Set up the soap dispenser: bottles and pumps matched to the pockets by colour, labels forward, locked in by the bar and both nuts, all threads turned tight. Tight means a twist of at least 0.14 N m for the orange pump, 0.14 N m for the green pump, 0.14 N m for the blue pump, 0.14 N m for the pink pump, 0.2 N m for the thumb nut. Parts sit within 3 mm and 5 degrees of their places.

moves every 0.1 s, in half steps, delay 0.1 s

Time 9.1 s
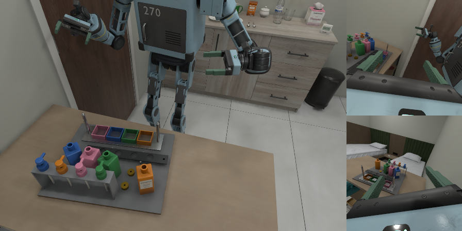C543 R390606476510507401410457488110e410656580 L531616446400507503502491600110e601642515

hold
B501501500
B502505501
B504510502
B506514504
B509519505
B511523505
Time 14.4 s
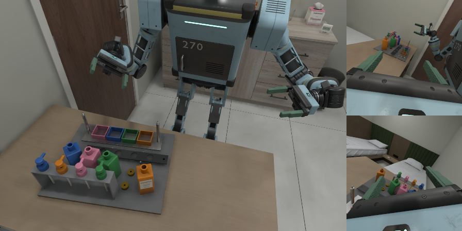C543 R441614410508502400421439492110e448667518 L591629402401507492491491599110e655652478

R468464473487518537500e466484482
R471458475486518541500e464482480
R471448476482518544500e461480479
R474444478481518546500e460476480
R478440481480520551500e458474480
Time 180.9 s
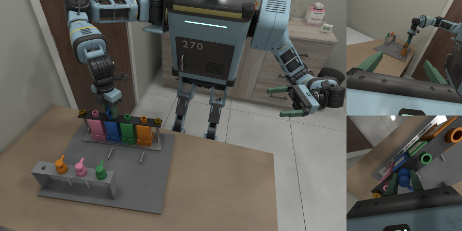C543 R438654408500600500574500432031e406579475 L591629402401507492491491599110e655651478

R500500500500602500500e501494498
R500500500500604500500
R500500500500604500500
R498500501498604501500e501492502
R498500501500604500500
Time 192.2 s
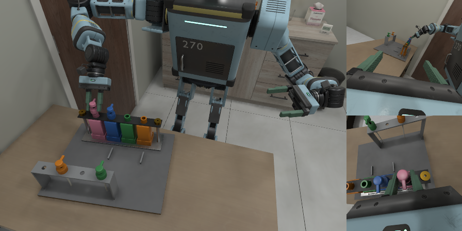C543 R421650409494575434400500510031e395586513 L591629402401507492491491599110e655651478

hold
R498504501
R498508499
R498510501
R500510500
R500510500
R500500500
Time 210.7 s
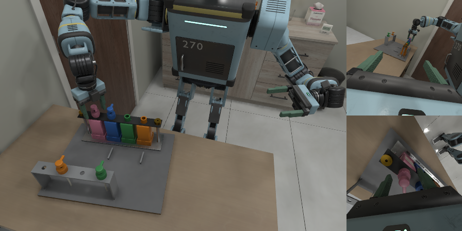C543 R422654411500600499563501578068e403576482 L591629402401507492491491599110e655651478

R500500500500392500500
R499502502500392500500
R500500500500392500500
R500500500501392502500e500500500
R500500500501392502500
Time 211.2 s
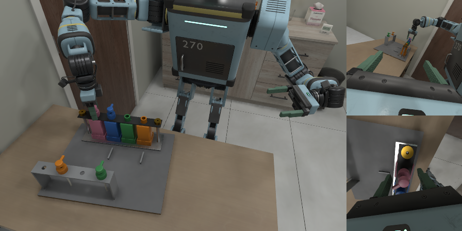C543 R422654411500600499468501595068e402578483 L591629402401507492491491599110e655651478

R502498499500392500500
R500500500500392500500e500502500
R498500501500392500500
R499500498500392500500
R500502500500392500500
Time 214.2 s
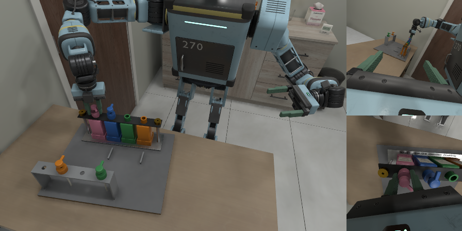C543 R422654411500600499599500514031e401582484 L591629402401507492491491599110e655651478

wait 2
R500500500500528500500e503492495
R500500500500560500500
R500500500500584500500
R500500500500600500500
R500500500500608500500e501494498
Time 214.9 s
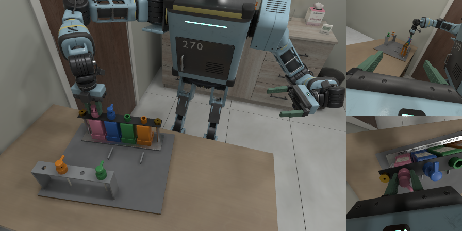C543 R422654411500600499597500475031e402581484 L591629402401507492491491599110e655651478

R500500500500608500500
R500500500500610500500
R500500500500610500500
R498500501500610500500e501494502
R498500501500610500500
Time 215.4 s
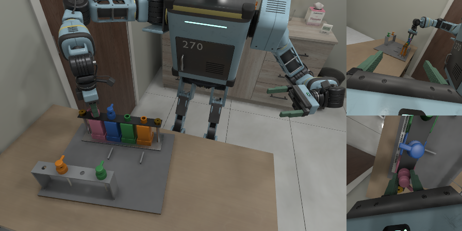C543 R422654411500600499529499404031e402581483 L591629402401507492491491599110e655651478

R500502500500610500500
R500502500500612500500e501494498
R500502500500610500500
R500502500500608500500
R500502500500610500500e501492502
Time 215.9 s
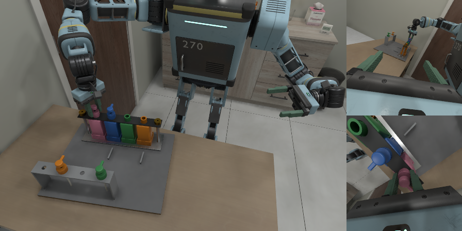C543 R422654411500600500432500427031e402580483 L591629402401507492491491599110e655651478

R500502500498612501500
R500502500498612501500
R500502500500606500500
R500500500500592500500
R500500500500572500500e501496498
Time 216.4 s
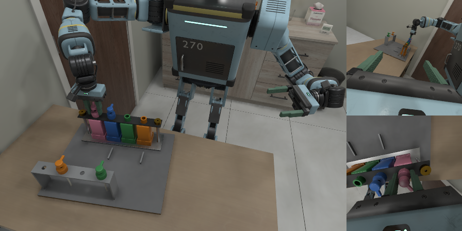C543 R422655411500600499402500521031e402579483 L591629402401507492491491599110e655651478

R500500500500548500500
R500500500500530500500
R500500500500524500500
R500500500500522500500
R500500500500514500500
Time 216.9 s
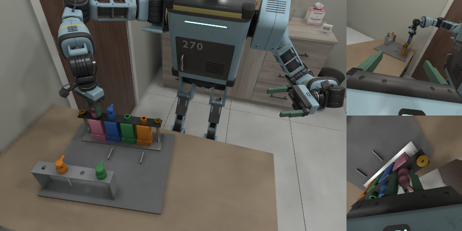C543 R422655411500600499420500560031e402578483 L591629402401507492491491599110e655651478

hold
hold
R500500500500502500514
hold
hold
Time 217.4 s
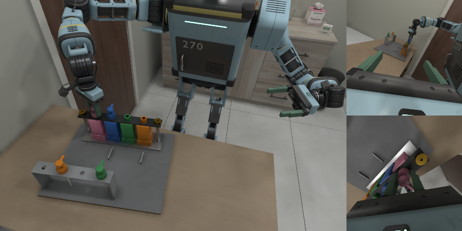C543 R422655411500600499424500565041e402579483 L591629402401507492491491599110e655651478

hold
R500498500
R500486500
R499472498500500500503
R498454494498498501500
R497444488e504474501
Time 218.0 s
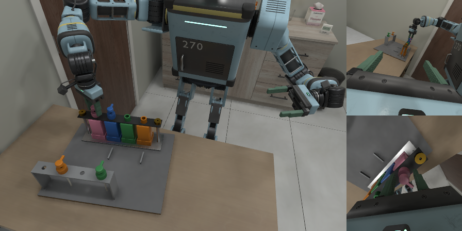C543 R422652411500600499424500565048e402577483 L591629402401507492491491599110e655651478

R494452477493492504500
R492470461486486508500
R487484441482482509500
R484486422478478510500
R482492406476478510500
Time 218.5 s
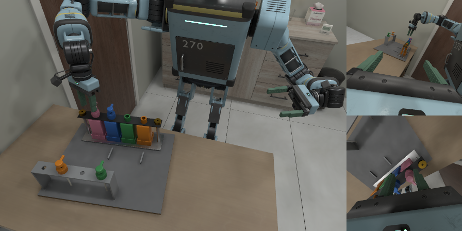C543 R420641402496599489418503557048e404573482 L591629402401507492491491599110e655651478

R479494396476478510500e524504450
R478496390474476513500e528508447
R480498392472476513500e527516452
R481502395472476511500e527522454
R480510400474476511500
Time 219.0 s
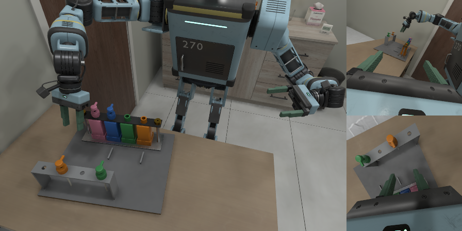C543 R414639374490593466407504537048e410576469 L591629402401507492491491599110e655651478

R483516409474476511500
R487522425476480510500
R491518449482486509500
R494512470489490505500
R497506488
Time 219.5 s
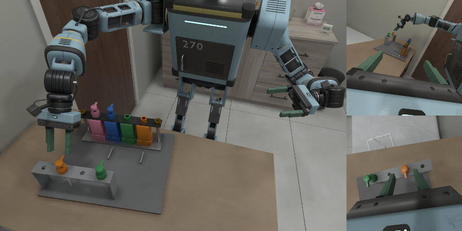C543 R410643352491583445402500517048e417585459 L591629402401507492491491599110e655651478

R499504496498500501500
hold
hold
hold
R499508498
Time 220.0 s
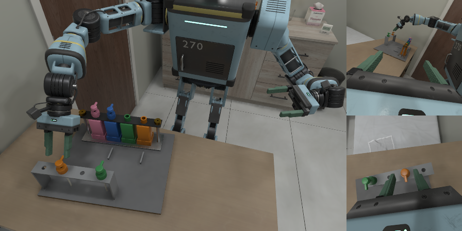C543 R410644351491582443401500516048e418586458 L591629402401507492491491599110e655651478

R501518496498500501500
R501534489
R498544486
R498546486498500501500
R498540486
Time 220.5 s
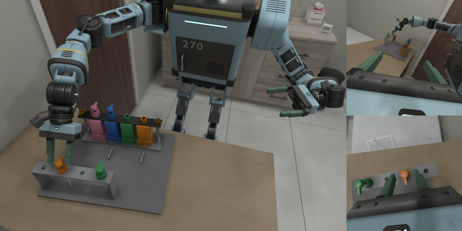C543 R410652348491581443401500516048e420590455 L591629402401507492491491599110e655651478

R497530490
R500520494
R499510498
hold
R500500500
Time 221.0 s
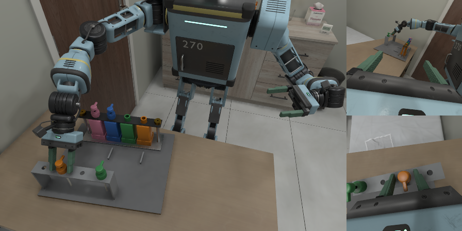C543 R409658346491581442401500516048e423595453 L591629402401507492491491599110e655651478

R500500500500500500471
hold
hold
hold
R500498500
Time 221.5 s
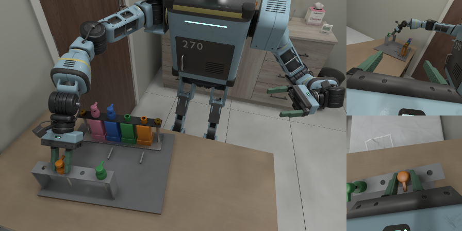C543 R409658346491581442401500516031e423595453 L591629402401507492491491599110e655651478

R500486500
R500470500
R500442500
R501420502
R501402502
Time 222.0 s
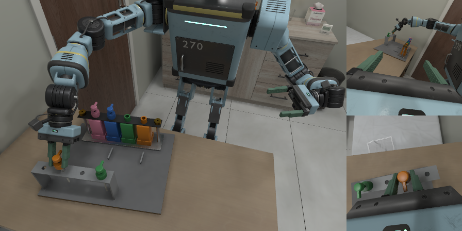C543 R409649346491581442401500516031e422592454 L591629402401507492491491599110e655651478

R501398502
R501412504
R508432508e494460510
R529456524e483460523
R551472545500498500500e469460541
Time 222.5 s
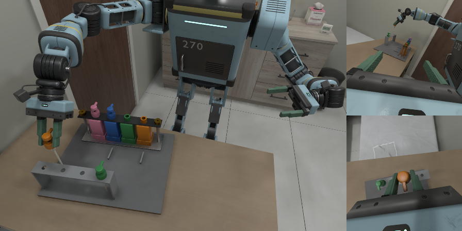C543 R411626348491581442401500516031e420579457 L591629402401507492491491599110e655651478

R567488561
R578498569502498499500
R583504572502498499500
R585504571
R585504571501498498500
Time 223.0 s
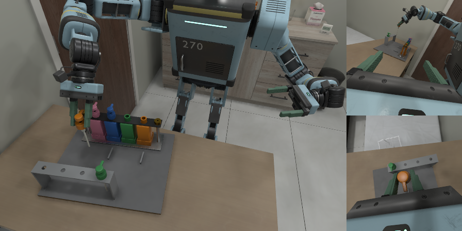C543 R431624365491581441401499514031e412570469 L591629402401507492491491599110e655651478

R582502570501496498500e491482523
R582502570
R583502572
R581504574
R575502574e503484503
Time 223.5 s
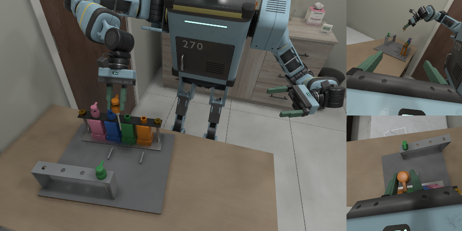C543 R454624385493581441401500513031e409566475 L591629402401507492491491599110e655651478

R570502571e508480498
R562502564
R546504548502498501500
R528500528
R511500512500500500500
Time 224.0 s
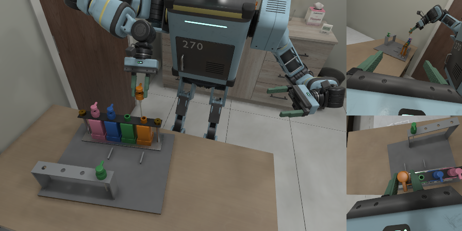C543 R470625401493581442401500512031e411563474 L591629402401507492491491599110e655651478

hold
hold
hold
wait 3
R501508496
R500520494
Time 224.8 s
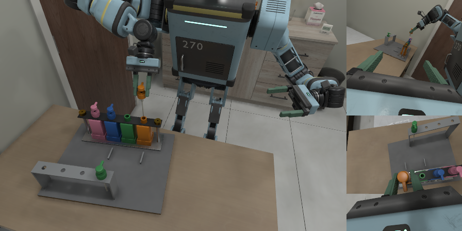C543 R471625402493581442401500512031e411563474 L591629402401507492491491599110e655651478

R501538496502500499500
R501554498e504522483
R500566500
R501568502
R501564502
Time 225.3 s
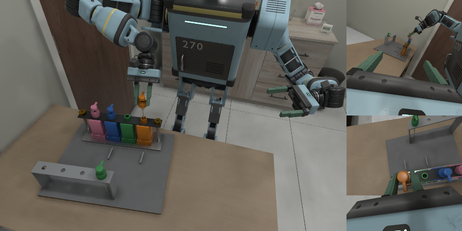C543 R471636401493581442401500512031e411568470 L591629402401507492491491599110e655651478

R500554500e501530487
R500538500e502518491
R500524500e502512493
R500510500
hold
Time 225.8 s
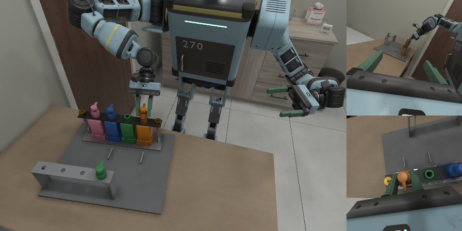C543 R471649401493581442401500512031e412576467 L591629402401507492491491599110e655651478

hold
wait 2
R500502500
R498506501
R498510501
R500512500
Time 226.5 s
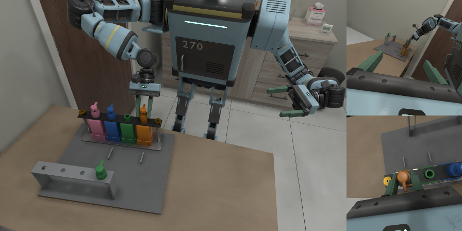C543 R471650401493581442401500512031e412577467 L591629402401507492491491599110e655651478

R500512500
R500510500
R500506500
hold
hold
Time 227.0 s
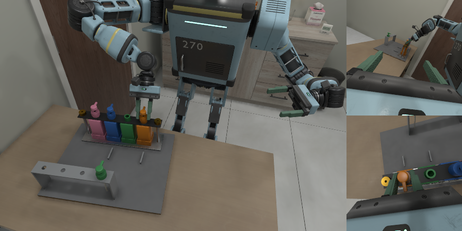C543 R471653401493581442401500512031e412578466 L591629402401507492491491599110e655651478

R500502500499500498514
hold
R500502500500500500500
hold
R502498499502498501500
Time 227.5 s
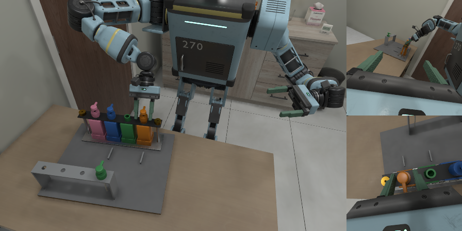C543 R471653401493581442401500512045e412579466 L591629402401507492491491599110e655651478

R502498499506496500500
R500498500513492501500
R499500502519486503500
R501498502523482502500e511468495
R503498503528480503500
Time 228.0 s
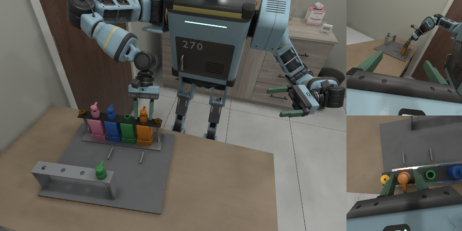C543 R471653402496587451400498504045e412576466 L591629402401507492491491599110e655651478

R502496501530478503500
R501500502532478502500
R499500504532478504500
R499500504530478505500
R501500504530480503500
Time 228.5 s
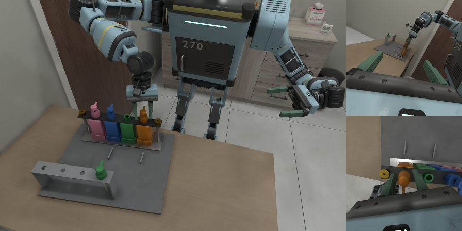C543 R471652402501598478402497482045e417570462 L591629402401507492491491599110e655651478

R499502502528480503500
R499502502521484503500
R499500502515490502500
R501500502508494500500
hold
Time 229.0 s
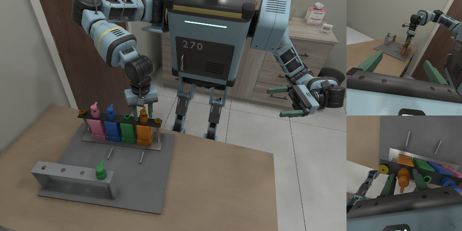C543 R471653403500600498405500468045e421571457 L591629402401507492491491599110e655651478

R500500500
hold
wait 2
R499502502501500502500
R499502504501500502477
hold
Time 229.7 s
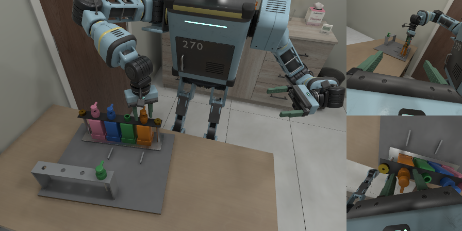C543 R471653404500600499405500468044e421571457 L591629402401507492491491599110e655651478

hold
hold
R500500500500504500500
R500502500500526500500
R500502500500550500500
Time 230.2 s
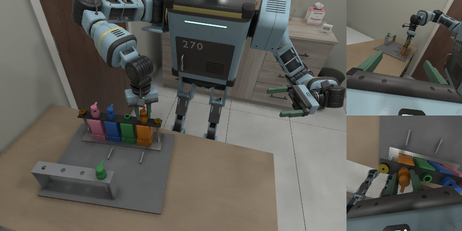C543 R471653404500600499404499471031e421571457 L591629402401507492491491599110e655651478

R500502500500576500500e507490496
R500502500500594500500
R500502500500600500500
R500502500500602500500e506488498
R498502501500600500500
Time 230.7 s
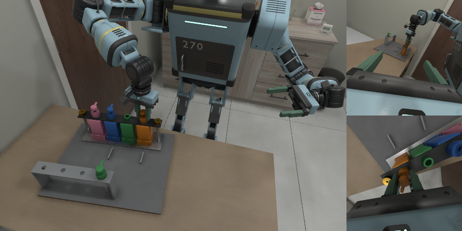C543 R471653404499600499413500549031e423569456 L591629402401507492491491599110e655651478

R500502500500600500500
R500502500500602500500e508486498
R500502500498602501500
R500502500498600501500
R498502501498598501500
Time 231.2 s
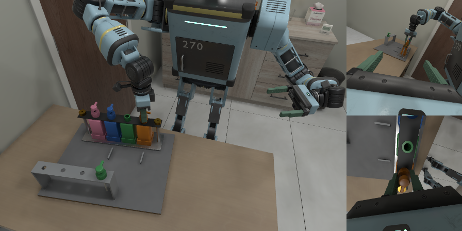C543 R471653404499600499489501599031e425565456 L591629402401507492491491599110e655651478

R498502501498586499500e508484500
R498502501500566500500
R499502498500536500500
hold
hold
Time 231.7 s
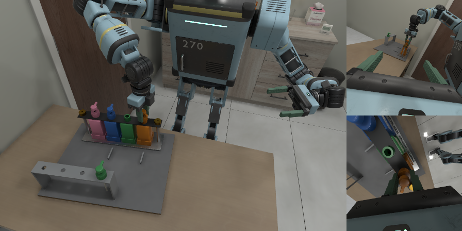C543 R471653404500600500547500588031e426563455 L591629402401507492491491599110e655651478

R498500501498500501537
hold
hold
hold
R502500499
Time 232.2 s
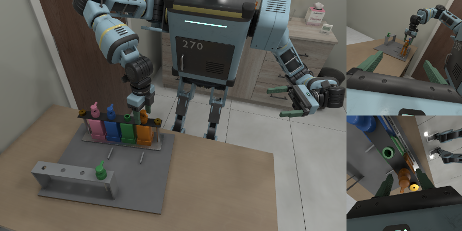C543 R471653404500600499547501588068e426562456 L591629402401507492491491599110e655651478

hold
R500500500500494500500
R500500500500472500500
R500500500500446500500
R500502500502420499500
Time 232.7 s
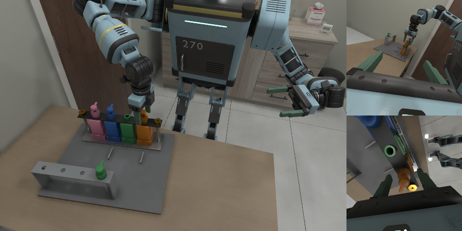C543 R471653404500600499533501594068e426563456 L591629402401507492491491599110e655651478

R500500500501402502500
R500500500500394500500
R500500500500392500500e494510502
R500500500500392500500
R502500499501392502500
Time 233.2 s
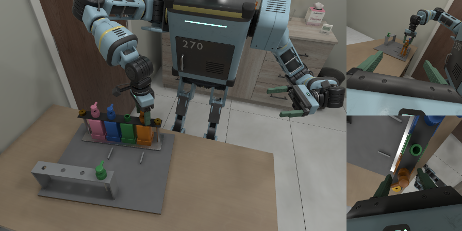C543 R471653404500600499443501582068e424567456 L591629402401507492491491599110e655651478

R500500500501394502500
R499500498500394500500e494510502
R498500501502394499500
R500500500502392499500
R502500499500392500500e496508501
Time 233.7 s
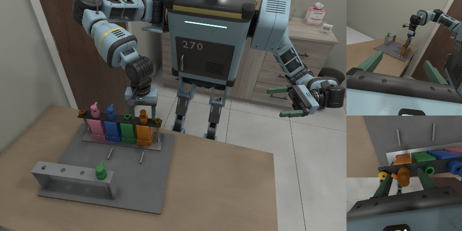C543 R471653404500600499400499495068e422570456 L591629402401507492491491599110e655651478

R500502500500392500500
R500500500500394500500
R500500500500394500500e498506501
R500500500500392500500
R500498500500390500500
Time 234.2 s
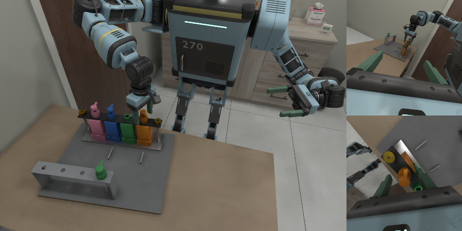C543 R471653404500600499452499412068e421573457 L591629402401507492491491599110e655651478

R500500500502394501500
R500500500501392502500e500504500
R500500500500392500500
R500500500502394499500
R500504500502394499500e499506498
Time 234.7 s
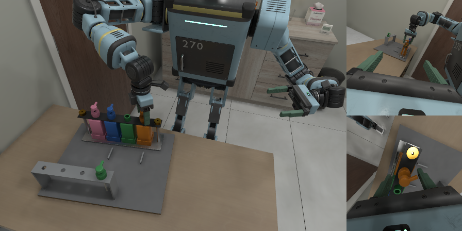C543 R471653404499600499550499413068e420575457 L591629402401507492491491599110e655651478

R500500500500392500500
R500498500500392500500
R500500500500392500500
R500502500500392500500e500504500
R500500500501396502500
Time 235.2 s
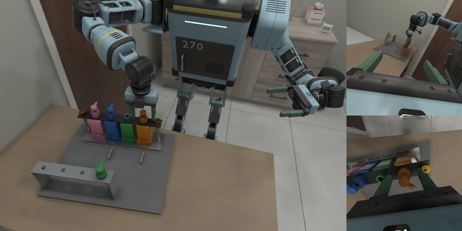C543 R471654404500600499600500498068e419578457 L591629402401507492491491599110e655651478

R500498500501412502500
R500502500502432499500
R500500500500462500500
R500500500500488500500
R500500500500498500500
